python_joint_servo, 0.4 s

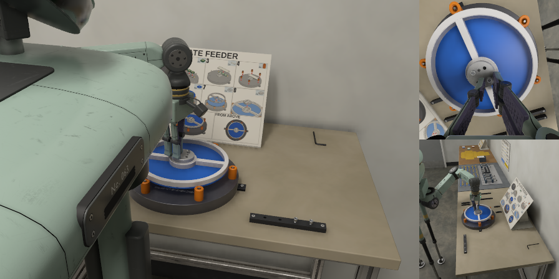R joints -52 111 73 116 63 95 42, 614 -82 102, 0 0 -100, -93 36 0, 16. Torso joints 602. Base. Camera -261 -306 589, 88 14 -45, 17 -98 4
arm.servo_j([-0.905, 1.944, 1.270, 2.033, 1.102, 1.658, 0.738])
arm.gripper.move(0.016)
torso.move(0.602)
base.move(0.000, 0.000, 0.000)

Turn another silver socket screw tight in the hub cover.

arm.servo_j([-0.921, 1.966, 1.271, 2.050, 1.081, 1.638, -0.230])
